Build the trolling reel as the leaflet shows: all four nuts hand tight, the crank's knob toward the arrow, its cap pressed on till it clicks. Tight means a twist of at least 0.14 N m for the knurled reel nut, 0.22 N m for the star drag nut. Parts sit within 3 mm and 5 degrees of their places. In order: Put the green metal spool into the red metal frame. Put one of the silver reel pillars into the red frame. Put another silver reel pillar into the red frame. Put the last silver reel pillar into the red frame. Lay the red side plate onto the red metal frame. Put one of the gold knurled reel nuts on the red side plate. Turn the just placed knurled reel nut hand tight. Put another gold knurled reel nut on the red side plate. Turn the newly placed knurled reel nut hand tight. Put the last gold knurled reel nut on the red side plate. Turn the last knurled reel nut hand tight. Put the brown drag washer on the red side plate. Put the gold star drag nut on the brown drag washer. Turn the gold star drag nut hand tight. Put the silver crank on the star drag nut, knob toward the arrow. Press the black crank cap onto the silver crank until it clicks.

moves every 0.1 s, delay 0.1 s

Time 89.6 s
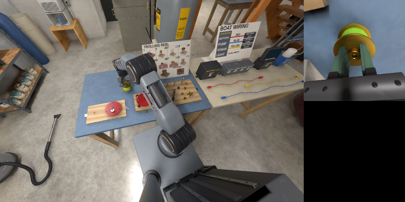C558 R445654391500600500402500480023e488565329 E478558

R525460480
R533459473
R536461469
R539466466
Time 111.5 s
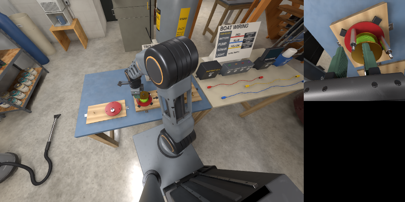C558 R474642355500600500498500600032e509538301 E478558

R550498529
R552500530
R552503530
R552505530
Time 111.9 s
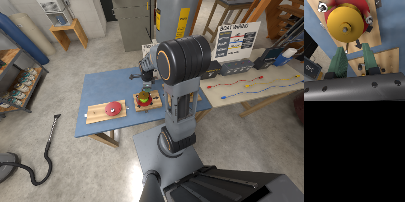C558 R495641367499600499498501600032e516539305 E478558

R552507530
R552508529
R552509529
R552510530
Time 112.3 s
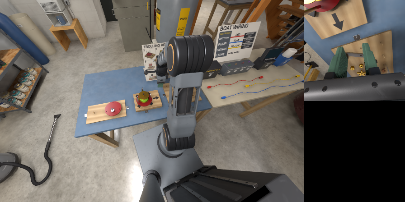C558 R518643379499600499498501600032e522543315 E478558

R552510530
R552510530
R552510530
R551510529
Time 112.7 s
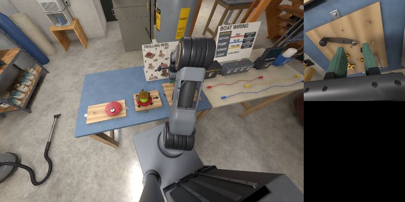C558 R540647392499600499498501600032e532550325 E478558

R550509528
R546509527
R535507520
R522505513
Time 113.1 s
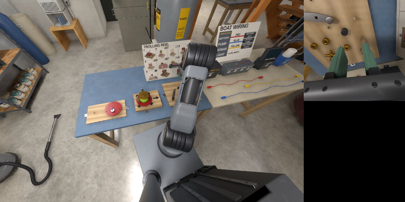C558 R561651403499600499498501600032e541560334 E478558

R510502506
R503501502
hold
hold
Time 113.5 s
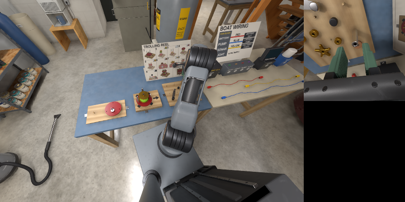C558 R565651406500600500498500600032e542562335 E478558

R500505500
R500509501
R499514501
R499517501
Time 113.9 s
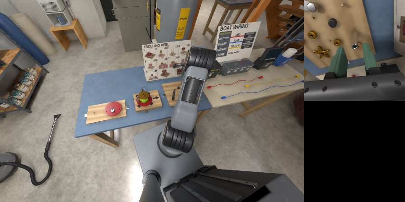C558 R565655406500600500498500600032e543564336 E478558

R500516500
R500511500
R500506500
hold
